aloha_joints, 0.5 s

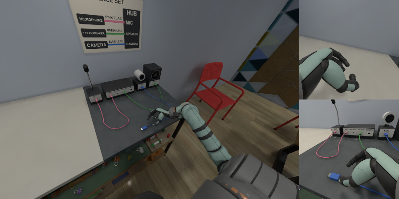R joints 0 38 20 124 100 -81 50, 418 -280 43, 1 74 -67, 100 -1 0, 19, tips 13 17 105, 12 62 105, 5 36 62. L joints 6 52 30 127 88 -76 88, 476 357 171, 41 -71 -58, -87 -49 -1, 13, tips 14 -21 90, 14 -58 92, 5 -37 62. Torso joints 186. Base. Head -34 32. Camera 170 -50 492, 59 -47 -66, -55 -83 11
[0.098, 0.914, 0.523, 2.211, 1.534, -1.333, 1.543, 0.17, 0.014, -0.021, 0.090, 0.014, -0.058, 0.092, 0.005, -0.037, 0.062, 0.008, 0.662, 0.345, 2.156, 1.753, -1.407, 0.868, 0.23, 0.013, 0.017, 0.105, 0.012, 0.062, 0.105, 0.005, 0.036, 0.062, 0.186, 0.000, 0.000, 0.000, -0.591, 0.558]

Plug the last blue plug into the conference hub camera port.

[0.098, 0.913, 0.523, 2.211, 1.534, -1.333, 1.543, 0.17, 0.014, -0.021, 0.090, 0.014, -0.058, 0.092, 0.005, -0.037, 0.062, 0.008, 0.660, 0.334, 2.142, 1.772, -1.408, 0.845, 0.24, 0.012, 0.017, 0.105, 0.012, 0.061, 0.105, 0.005, 0.036, 0.062, 0.186, 0.000, 0.000, 0.000, -0.588, 0.558]
